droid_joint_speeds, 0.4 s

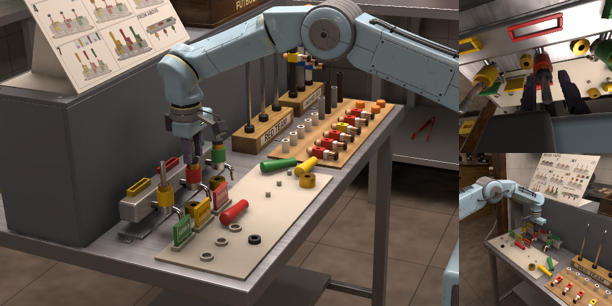R joints 0 64 2 51 -24 77 -19, 752 8 118, 0 -1 -100, -1 -100 1, 34. Torso joints 575. Base. Camera 8 1260 741, 42 -82 -39, -89 -44 -4

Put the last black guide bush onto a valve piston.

[-0.04, -0.24, -0.01, 0.19, -0.01, 0.06, 0.01, 0.53, 0.000, 0.000, 0.000, 0.000]
